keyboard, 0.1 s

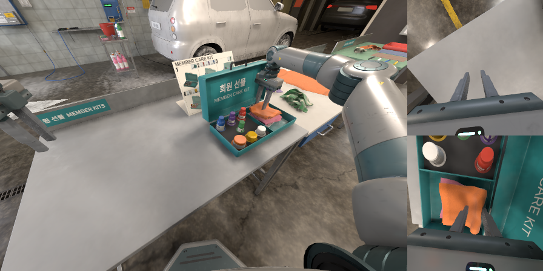R 328 430 677, 1 100 -1, -54 1 84, 40. L -480 306 276, 0 100 0, -22 0 98, 34. Base. Head -7 45. Camera 1348, 0 71 71, 100 0 0

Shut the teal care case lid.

R> r5 w1 i1
